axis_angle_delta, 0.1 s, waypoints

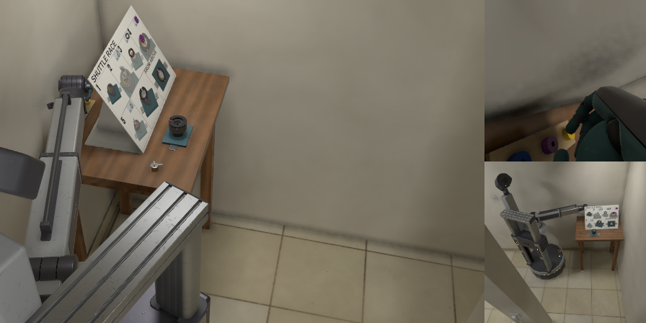R 553 -662 34, -7 -26 -96, 81 -58 10, 8, tips 17 29 104, 18 66 105, 6 37 87, -9 31 78, -18 32 71. Base. Camera -658 487 1377, 33 -63 -70, -86 -52 6

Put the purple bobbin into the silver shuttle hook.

position: 0.2 -0.1 -1.9; rotation: -0.23 -0.70 -0.68 0.8; gripper: 0.8; thumb: 0.0 -0.1 0.0; index: 0.0 0.0 0.1; middle: -0.1 0.0 0.0; ring: 0.0 -0.1 0.0; little: 0.1 0.0 0.1
base: 0.0 0.0 0.0
